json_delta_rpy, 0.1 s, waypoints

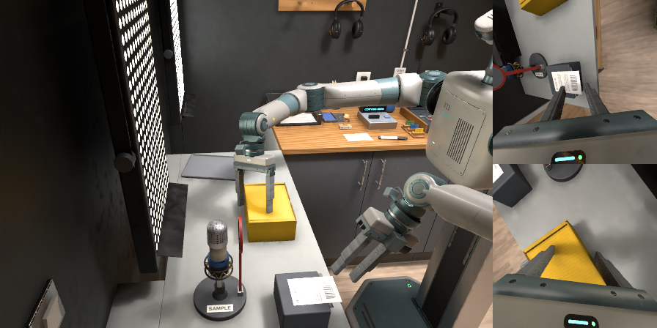R 734 17 82, 0 30 -95, 73 -65 -20, 101. L 560 350 129, 53 0 -85, -85 -1 -53, 47. Base. Camera 853 892 754, -9 -86 -51, -100 10 1

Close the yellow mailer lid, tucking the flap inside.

{"right": {"position": {"x": -1.3, "y": 0.1, "z": -5.9}, "rotation": {"roll": -0.5, "pitch": -0.6, "yaw": 0.2}}, "left": {"position": {"x": 0.5, "y": -0.1, "z": -0.2}}, "base": {"forward": -0.1, "left": 0.8, "turn_left": 0.0}}
